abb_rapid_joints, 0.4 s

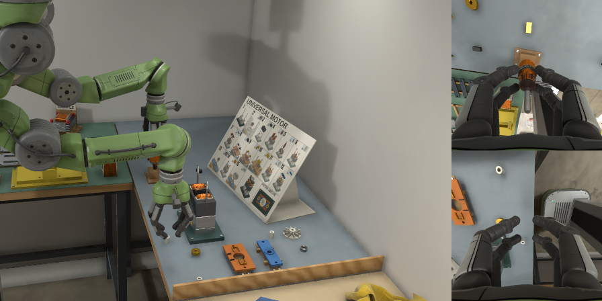R joints -1 -46 82 58 142 115 -37, 397 -195 910, 0 0 -100, -100 1 0, 20, tips 18 -18 146, 18 18 147, -18 18 146, -18 -18 146. L joints 16 -26 74 51 137 124 -141, 451 301 935, 0 0 -100, 14 -99 0, 24, tips 19 20 147, 18 -20 146, -18 -20 146, -18 20 146. Torso joints 822. Base. Camera 123 -1384 1703, 30 86 -42, 95 -30 7
T_ROB_R: MoveAbsJ [-0.6,-46.1,82.4,57.7,141.7,114.8,-37.1], vmax, fine, tool0;
T_ROB_R: g_MoveTo 19.6;
T_ROB_R: Set_thumb [18.5,-18.0,146.4];
T_ROB_R: Set_index [18.4,17.6,146.5];
T_ROB_R: Set_middle [-18.4,17.7,146.5];
T_ROB_R: Set_ring [-18.4,-18.0,146.4];
T_ROB_L: MoveAbsJ [15.6,-25.6,73.9,51.4,136.8,123.9,-140.7], vmax, fine, tool0;
T_ROB_L: g_MoveTo 24.1;
T_ROB_L: Set_thumb [18.6,20.1,146.7];
T_ROB_L: Set_index [18.4,-20.0,146.4];
T_ROB_L: Set_middle [-18.4,-19.9,146.5];
T_ROB_L: Set_ring [-18.4,19.6,146.5];
Set_torso [821.6];
Set_base [0.0,0.0,0.0];

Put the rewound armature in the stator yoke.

T_ROB_R: g_MoveTo 20.1;
T_ROB_R: Set_thumb [18.5,-18.0,146.8];
T_ROB_R: Set_index [18.4,17.4,145.9];
T_ROB_R: Set_middle [-18.4,17.5,145.9];
T_ROB_R: Set_ring [-18.4,-17.6,147.0];
T_ROB_L: MoveAbsJ [15.7,-25.6,73.4,51.7,137.1,123.3,-140.5], vmax, fine, tool0;
T_ROB_L: g_MoveTo 17.6;
T_ROB_L: Set_thumb [18.5,15.1,146.7];
T_ROB_L: Set_index [18.4,-15.0,146.4];
T_ROB_L: Set_middle [-18.4,-14.9,146.5];
T_ROB_L: Set_ring [-18.4,14.6,146.4];
